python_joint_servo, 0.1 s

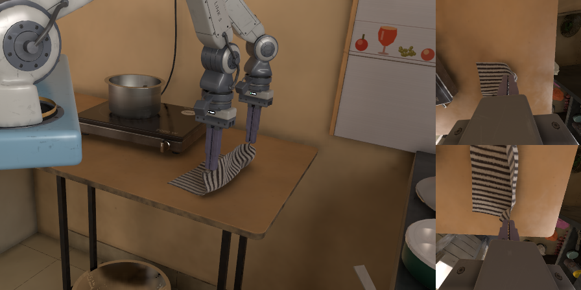R joints -31 51 101 0 28 -11, 660 41 83, -1 0 -100, 67 -74 0, 2. L joints 0 63 71 0 46 42, 821 187 83, -1 0 -100, 67 -74 0, 2. Torso joints 752. Camera 339 -823 488, 33 87 -36, 94 -33 8
right.servo_j([-0.536, 0.885, 1.771, 0.003, 0.493, -0.200])
right.gripper.move(0.002)
left.servo_j([0.004, 1.100, 1.243, 0.000, 0.803, 0.735])
left.gripper.move(0.002)
torso.move(0.752)

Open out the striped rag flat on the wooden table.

right.servo_j([-0.474, 0.962, 1.723, -0.003, 0.462, -0.257])
right.gripper.move(0.003)
left.servo_j([-0.035, 1.219, 1.079, 0.002, 0.845, 0.770])
left.gripper.move(0.003)
